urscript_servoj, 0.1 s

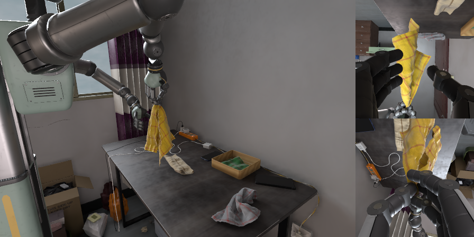R joints 110 47 -96 130 -61 8 -11, 450 -60 1135, 16 44 -88, -97 -11 -23, 0, tips 0 -6 146, 23 -2 145, 0 10 150, -23 -2 145. L joints 87 69 -123 108 -12 35 -43, 458 170 971, 6 -88 -47, 100 4 4, 35, tips 0 27 145, 23 -26 146, 0 -26 146, -23 -26 147. Torso joints 809. Base. Camera 147 -872 1255, 43 87 -23, 89 -45 -4
servoj([1.9171, 0.8251, -1.6729, 2.2684, -1.0599, 0.1411, -0.1945]) # right
rq_move(255) # right
set_thumb([0.000, -0.006, 0.146]) # right
set_index([0.023, -0.002, 0.145]) # right
set_middle([0.000, 0.010, 0.150]) # right
set_ring([-0.023, -0.002, 0.145]) # right
servoj([1.5130, 1.2065, -2.1463, 1.8839, -0.2161, 0.6145, -0.7528]) # left
rq_move(183) # left
set_thumb([0.000, 0.027, 0.145]) # left
set_index([0.023, -0.026, 0.146]) # left
set_middle([0.000, -0.026, 0.146]) # left
set_ring([-0.023, -0.026, 0.147]) # left
set_torso([0.809])
set_base([0.000, 0.000, 0.0000])

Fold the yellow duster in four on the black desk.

servoj([1.9249, 0.7956, -1.6766, 2.2647, -1.0762, 0.1317, -0.1800]) # right
set_thumb([0.000, 0.003, 0.142]) # right
set_index([0.023, -0.001, 0.145]) # right
set_middle([0.000, -0.003, 0.145]) # right
servoj([1.3931, 1.1681, -2.1086, 1.7692, -0.1428, 0.7348, -0.7743]) # left
set_ring([-0.023, -0.025, 0.147]) # left
set_torso([0.812])
set_base([0.000, 0.000, 0.0002])
